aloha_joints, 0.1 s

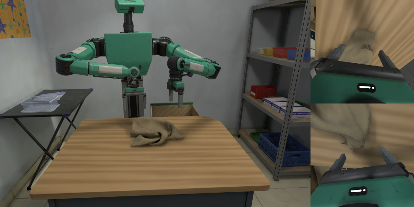R joints 82 14 -102 115 -116 83 -88, 448 35 918, 22 2 -98, 22 -98 3, 110. L joints 61 46 -58 104 72 -104 -25, 581 260 986, 0 0 -100, 97 25 0, 110. Torso joints 686. Base. Camera 1657 87 1347, -95 6 -32, 6 100 -2
[1.062, 0.796, -1.013, 1.809, 1.259, -1.810, -0.441, 1.00, 1.432, 0.250, -1.781, 2.006, -2.025, 1.441, -1.544, 1.00, 0.686, 0.000, 0.000, 0.000]

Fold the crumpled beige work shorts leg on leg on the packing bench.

[1.061, 0.796, -1.013, 1.808, 1.260, -1.809, -0.442, 1.00, 1.392, 0.185, -1.798, 1.999, -2.117, 1.482, -1.352, 1.00, 0.686, 0.000, 0.000, 0.000]
